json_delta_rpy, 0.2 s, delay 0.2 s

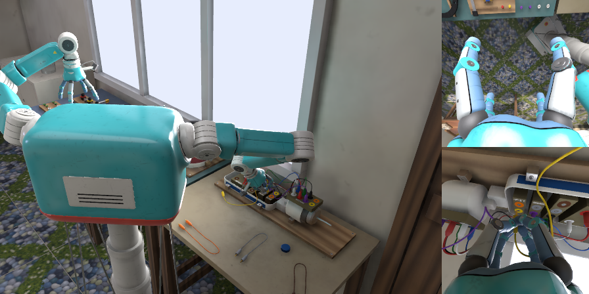R 336 -507 118, 30 -52 -80, 95 16 26, 2, tips 0 -1 121, 6 0 123, 0 14 120, -13 0 120. L 406 259 474, 1 0 -100, 0 -100 0, 126, tips 0 73 123, 73 0 123, 0 -73 123, -73 0 123. Base. Camera -930 -368 1046, 86 4 -50, 5 -100 2

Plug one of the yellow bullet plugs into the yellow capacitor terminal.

{"right": {"position": {"x": 8.8, "y": -10.9, "z": -8.0}, "rotation": {"roll": 0.3, "pitch": -1.2, "yaw": -0.4}, "grip": 0.00, "thumb": {"thumb_x": 0.0, "thumb_y": 3.1, "thumb_z": -5.0}, "index": {"index_x": -3.1, "index_y": 0.0, "index_z": -8.1}, "middle": {"middle_x": 0.0, "middle_y": -4.0, "middle_z": -7.0}, "ring": {"ring_x": 4.1, "ring_y": 0.0, "ring_z": -6.9}}}
